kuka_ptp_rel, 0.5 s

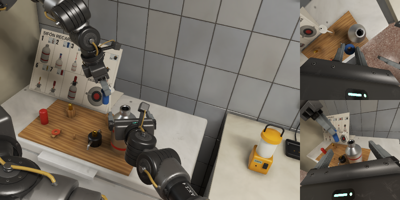R joints 77 57 -94 134 -4 -25 -100, 504 -105 258, 56 78 -26, 81 -59 0, 110. L joints 120 11 -104 108 -67 8 -18, 520 33 279, 29 -14 -95, -45 -89 0, 32. Torso joints 774. Base. Camera -7 -607 842, 62 52 -58, 69 -72 10

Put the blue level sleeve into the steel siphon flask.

R: PTP_REL {A1 0.07, A2 -0.17, A3 0.00, A4 0.12, A5 -0.09, A6 -0.30, A7 0.06}
L: PTP_REL {A1 -1.92, A2 -7.28, A3 -1.08, A4 -14.30, A5 1.38, A6 2.71, A7 -8.63}
L: GRIP(27.2)
